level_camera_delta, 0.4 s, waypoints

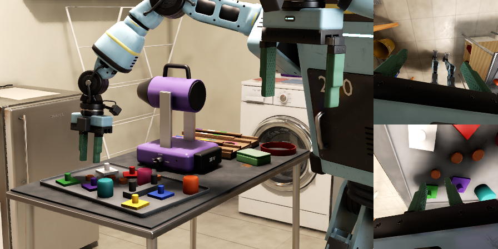R -268 415 1574, -6 99 -10, 86 0 -50, 36. L 162 124 839, 0 100 0, -61 0 79, 110. Base. Camera 483, 0 20 98, 100 0 0

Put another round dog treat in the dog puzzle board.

R499545499500500500500 L500500500 B500500500
